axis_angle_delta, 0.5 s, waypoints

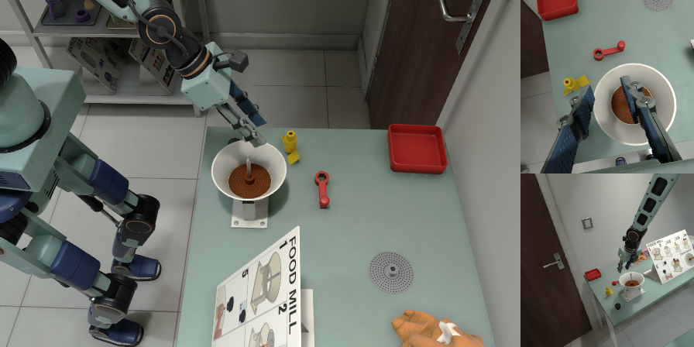R 512 50 211, 52 4 -85, 9 -100 1, 42. Camera 614 -530 888, -9 57 -82, 99 14 -2

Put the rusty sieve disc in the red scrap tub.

position: -1.8 -3.3 -2.4; rotation: 0.16 -0.69 -0.71 5.1
